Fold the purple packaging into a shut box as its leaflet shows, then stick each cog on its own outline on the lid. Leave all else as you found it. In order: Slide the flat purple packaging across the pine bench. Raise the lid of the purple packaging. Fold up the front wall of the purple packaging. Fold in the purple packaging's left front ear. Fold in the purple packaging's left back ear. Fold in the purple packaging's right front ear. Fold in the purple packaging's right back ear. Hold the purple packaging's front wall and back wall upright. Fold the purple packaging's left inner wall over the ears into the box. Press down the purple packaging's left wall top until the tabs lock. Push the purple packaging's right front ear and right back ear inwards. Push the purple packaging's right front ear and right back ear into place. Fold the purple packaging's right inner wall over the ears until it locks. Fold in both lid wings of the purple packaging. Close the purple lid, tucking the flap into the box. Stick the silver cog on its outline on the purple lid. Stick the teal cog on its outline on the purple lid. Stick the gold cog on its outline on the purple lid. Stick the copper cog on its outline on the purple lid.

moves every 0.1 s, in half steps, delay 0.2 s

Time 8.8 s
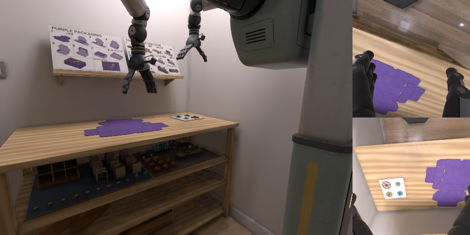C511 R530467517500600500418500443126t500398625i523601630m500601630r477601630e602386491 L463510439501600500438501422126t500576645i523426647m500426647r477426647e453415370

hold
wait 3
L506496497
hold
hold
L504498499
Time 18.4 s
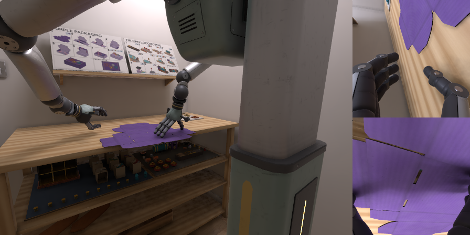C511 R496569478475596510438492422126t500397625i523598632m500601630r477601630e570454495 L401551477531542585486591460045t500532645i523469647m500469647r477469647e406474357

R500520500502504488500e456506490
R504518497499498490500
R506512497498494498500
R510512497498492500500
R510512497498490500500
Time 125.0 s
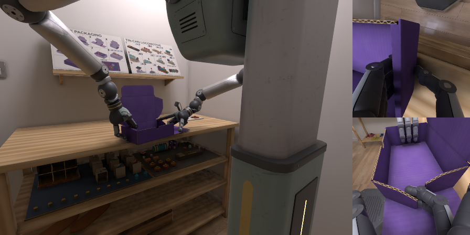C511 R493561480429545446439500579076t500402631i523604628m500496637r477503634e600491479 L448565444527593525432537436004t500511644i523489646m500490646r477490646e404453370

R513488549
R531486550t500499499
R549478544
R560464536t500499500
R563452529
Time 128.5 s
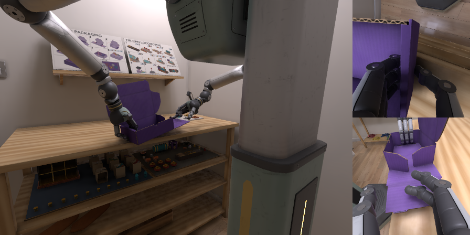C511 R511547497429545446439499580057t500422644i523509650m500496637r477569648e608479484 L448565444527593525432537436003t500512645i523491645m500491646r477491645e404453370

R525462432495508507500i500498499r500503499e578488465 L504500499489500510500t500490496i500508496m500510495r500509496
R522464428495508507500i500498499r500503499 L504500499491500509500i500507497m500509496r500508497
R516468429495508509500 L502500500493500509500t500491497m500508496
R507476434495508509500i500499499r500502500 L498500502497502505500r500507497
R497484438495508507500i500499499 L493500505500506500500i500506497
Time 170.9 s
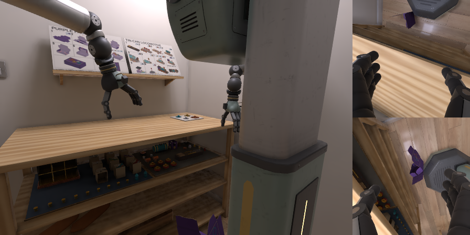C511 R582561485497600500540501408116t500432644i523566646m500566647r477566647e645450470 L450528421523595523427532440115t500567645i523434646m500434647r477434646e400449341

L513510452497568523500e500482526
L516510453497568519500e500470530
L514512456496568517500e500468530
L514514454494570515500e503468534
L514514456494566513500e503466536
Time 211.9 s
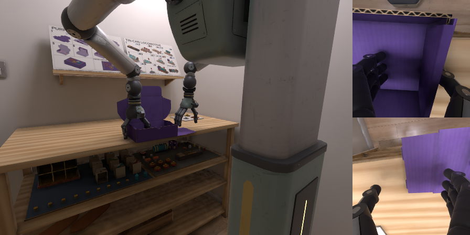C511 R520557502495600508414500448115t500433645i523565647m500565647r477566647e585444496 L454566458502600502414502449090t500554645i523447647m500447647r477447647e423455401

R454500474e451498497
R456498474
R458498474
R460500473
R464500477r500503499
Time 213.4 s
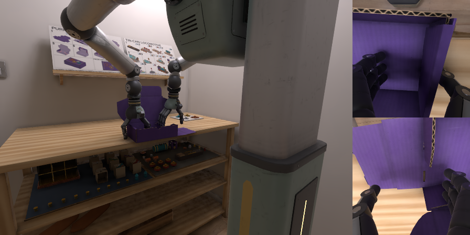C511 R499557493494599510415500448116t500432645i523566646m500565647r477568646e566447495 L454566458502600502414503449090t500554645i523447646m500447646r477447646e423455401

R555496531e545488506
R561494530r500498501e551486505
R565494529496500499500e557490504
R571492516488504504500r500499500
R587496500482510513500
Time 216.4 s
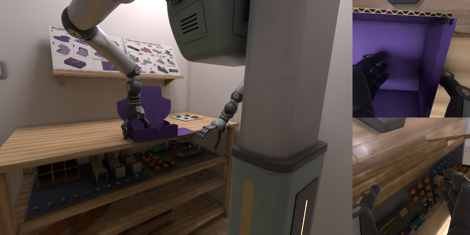C511 R551584489443579478426438472116t500432645i523566646m500566647r477566647e629462481 L454566458502600501414502449090t500554645i523447647m500447647r477447646e423455401

R475480491499496504500
R479466493497496508500
R476466489497496508500
R469476484495496511500
R463494479495496509500
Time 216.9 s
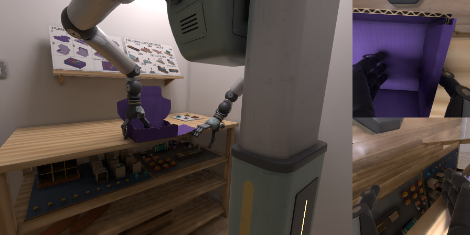C511 R543581487441577474430436469116t500432645i523566646m500566647r477566647e626463483 L454566458502600502414502449090t500554645i523447647m500447647r477447647e423455401

R458508478497496507500
R458514478499496504500r500501500
R463514479498496502500e465516513
R473498484500494500500
R482476490502496498500
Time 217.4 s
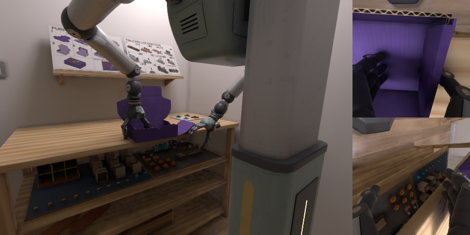C511 R533579482437571469436430469116t500432645i523566646m500566647r477566647e622466484 L454566458502600502414502449090t500554645i523447647m500447647r477447647e423455401

R487462492502498498500
R489456492
R490454489m500501499r500502499 Lr500499500
R490460489500502498500
R493476493m500502499
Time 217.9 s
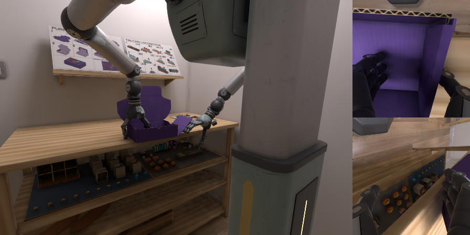C511 R528574479438572467437430467116t500432645i523566646m500565647r477565647e621463485 L454566458502600502414502449090t500554645i523447647m500447647r477447647e423455401

Rm500504499r500503499 Lm500501500
R498496498500500502500
Rm500505499
R500498498r500503499
Rm500505499r500503499
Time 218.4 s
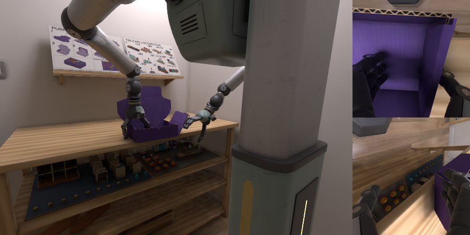C511 R527568478439572468436431467115t500432645i523566646m500564647r477565647e623461485 L454566458502600502414502449090t500554645i523447647m500447647r477447647e423455401

hold
R500498500t500502500i500498501m500500499r500499500
R507492503t500506500i500494500m500495500r500494500
R515484508t500509500i500491500m500492500r500491500 L499514494
R518478510t500510500i500489500m500490500r500490500 L499516494
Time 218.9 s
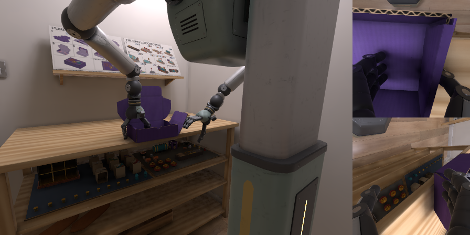C511 R527568478438572468436430467115t500432645i523565647m500565647r477566646e623461485 L454566458502600502414502449090t500554645i523447647m500447646r477447646e423455401

R514478510t500508500i500489500m500489500r500490500 L499518494
R509480507t500506500i500489500m500489500r500490500 Lr500498500
R505480505t500506500i500489500m500489500r500489500
R498480502t500507499i500489500m500489500r500489500
R496480501t500508499i500489500m500488500r500489500
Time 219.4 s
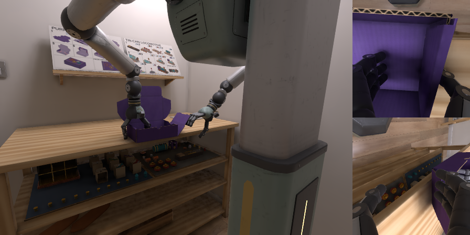C511 R531563480438572468436430467089t500444645i523550647m500551647r477550647e628458483 L454566458502600502414503449089t500554645i523447646m500447646r477447646e423455401

R492480497500498502500t500509500i500488500m500488500r500490500 Lr500498501
R487480496499498504500t500510500i500488500m500488500r500489500 Lm500501501
R485482494497498505500t500510500i500488500m500488500r500489500 Lt500501499
R485484494497496505500t500510500i500495500m500495500r500495500
R483488494497496505500t500510500i500495500m500495500r500495500
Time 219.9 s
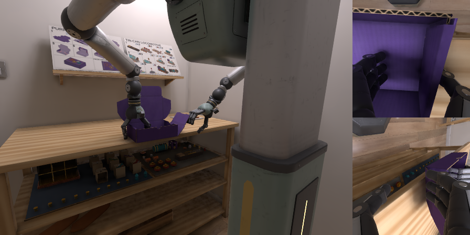C511 R530558480437571467437429467062t500454645i523533647m500533647r477533647e629456482 L454566458502600502414503449089t500554645i523447646m500447646r477447646e423456401

R483490496497496505500t500511500m500497500e487498508
R483492496497496507500t500512500e487498508 Li500501501
R483494496497498507500t500507498i500495499m500495499r500496499 Lt500500501
R481494497497496505500t500515496i500491498m500491498r500492498
R482494499497496505500t500519494i500489497m500490497r500490497
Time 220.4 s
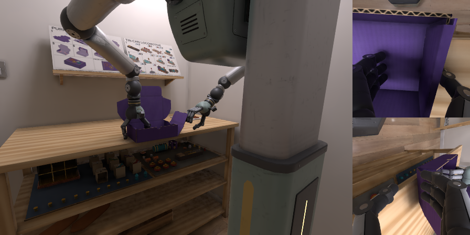C511 R526555479435566463442425467039t500468645i523525647m500525647r477524647e627456484 L454566458503600502414503449090t500555644i523447646m500447647r477447647e423456401

R482496501499496504500t500500501i500503501m500504501r500504501
R482496501499496504500m500508502r500509503 Lt500499500
R480494501497494505500m500509502r500511503 Lm500500501
R480496503497494505500m500504501r500508502
R478498505497496505500m500501500
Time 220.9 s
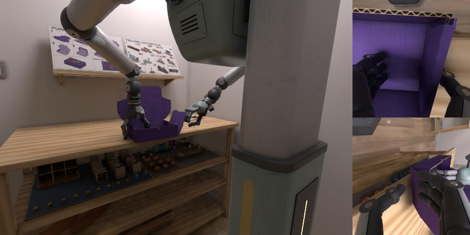C511 R521554479434562459447422467025t500479643i523521646m500521646r477521646e624457485 L454566458502600502414503449090t500555645i523447647m500447647r477447647e423456401

R477498507497496505500r500504500 Lr500497500
R477498509498496502500r500502500
R475498512498496502500r500501499
R474498514498496502500 Li500501500
R473500512498494502500r500501500 Lt500500499m500501500
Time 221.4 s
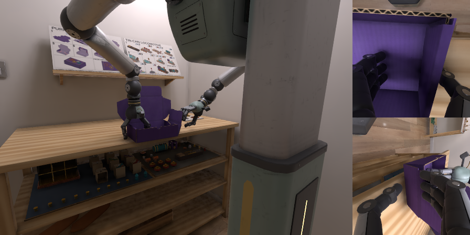C511 R516553481433558454452419467032t500474645i523524647m500524647r477527647e618459488 L454566458503600502414503449090t500555645i523447647m500447647r477447647e423456401

R475500512r500501500
R475500512500496502500r500500501
R483500506
Lt500500501
hold
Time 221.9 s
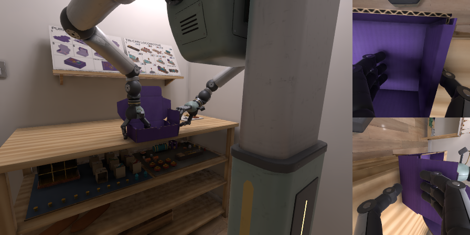C511 R509553485434556450455417466032t500474645i523524647m500524647r477526646e610461490 L454566458503600502414503449090t500554644i523447646m500447646r477447646e423456401

Rr500500499 Li500501501
Rr500500499
Rr500501500
Rr500501501
R496500501
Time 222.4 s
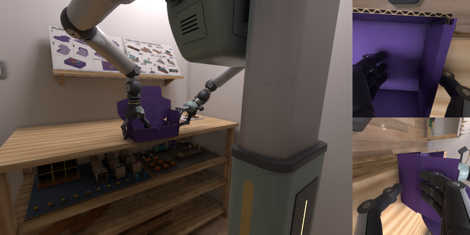C511 R508553485434556450456417466032t500474645i523524647m500524647r477524646e610461491 L454566458502600502414503449090t500554645i523447646m500447646r477447646e423456401

R482500503500508500500
R466500503500518498500 Lm500501501
R461498497500516498500
R462494491502510498500
R466488487503504495500i500501500e481492507 Lt500501499
R465484483507500491500 L499518494m500500501
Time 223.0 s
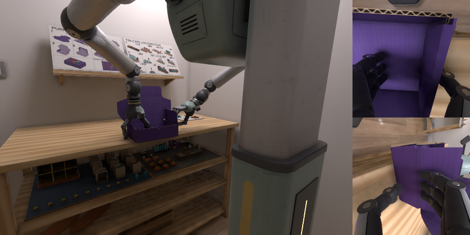C511 R503553486430556456452417471032t500474645i523524647m500524646r477523646e609463490 L454566458502600502414503449090t500554645i523447647m500447646r477447646e423455401

R469490482513500478500i500505501m500503501r500504501
R478498485521500465500r500505501
R484500488526498456500i500504501 Lt500500501i500500501
R486502490527498452500i500501500r500504501
R489508492529498451500i500499500r500501501e393458517
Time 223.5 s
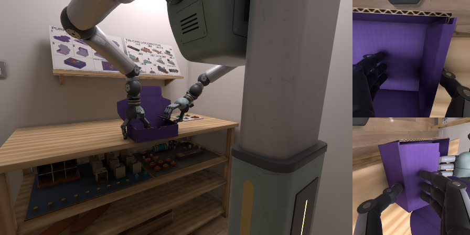C511 R496550483439570464439429464033t500474645i523525646m500524646r477524646e603457493 L454566458503600502414503449091t500555644i523447647m500447647r477446647e423455401

R491516493530498453500r500498500e384458508 Lt500499500r500499501
R493520495526500458500
R493524495521500463500 Li500501500
R497530496516500471500
R500534498512500482500m500499500
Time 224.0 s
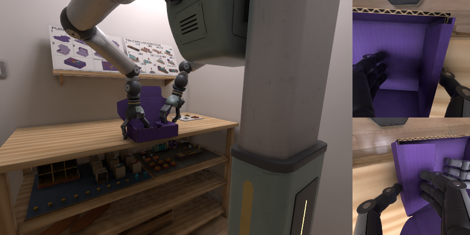C511 R494553481474595484418470451034t500473645i523525647m500525646r477526647e577447496 L454566458503600502414503450091t500555645i523446647m500447647r477446647e423455401

R502534500505500491500r500499500
R504530501t500502500 Lm500501500r500501500
R504520499 Li500502500
Rr500498500
Rt500502500
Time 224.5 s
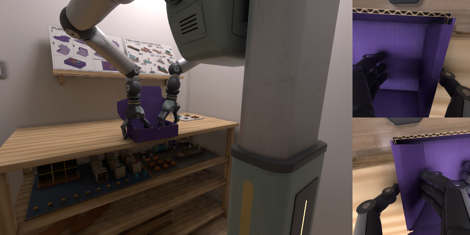C511 R493561481488599492415485449035t500473645i523525647m500525647r477525647e564450494 L454566458502600502414503449091t500555645i523446647m500447647r477446647e423455401

hold
Rt500506499i500497499m500497499r500497499
R504506501t500516495i500491498m500492498r500491498 Lt500499500i500502501m500501501r500501500
R507508503500498498500t500526489i500486496m500486496r500486496
R507506503t500528487i500486495m500485495r500485495
R502502500t500525489i500487496m500487496r500486496 Lr500501501
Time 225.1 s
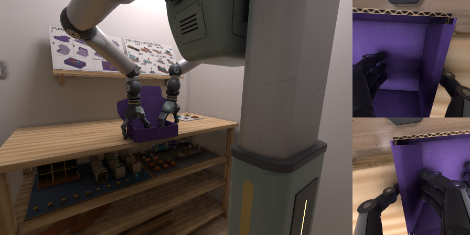C511 R493562481488599493415486449030t500475645i523523646m500523646r477523646e564450494 L454566458502600502414503450091t500555645i523447646m500447646r477446646e423455401

R502500500 Lt500499500r500501501
R504498499
R504498501r500488496 Lt500499500i500501501
R507498503i500487496m500488496r500487495
R507496503
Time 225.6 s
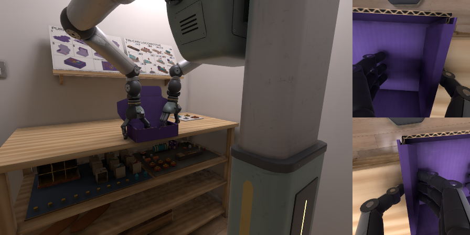C511 R495563482488599492415486449017t500482643i523517645m500517645r477518645e565451494 L454566458503600502414503450090t500555645i523447647m500447646r477446646e423455401

Lr500502501
R504496501502500498500t500522490i500487496m500487496r500486496
R504494501504500497500
Lr500503501
R500496500502500498500t500521490i500488496m500489497r500488496
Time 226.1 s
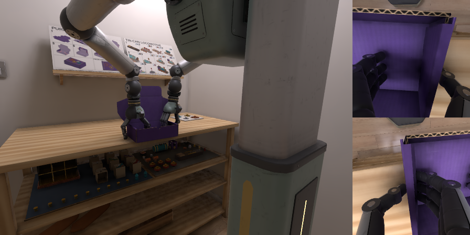C511 R495563482489599492415486449012t500485642i523515645m500515644r477515645e566450494 L454566458503600502414503450090t500554645i523447647m500447647r477446647e423455401

R498494498m500490497r500489496
Rt500519490i500490496m500490497 Lr500503500
Rt500520490i500489496r500489496 Lt500501500
R498498498503500495500m500490496
R498502498507500489500t500521489
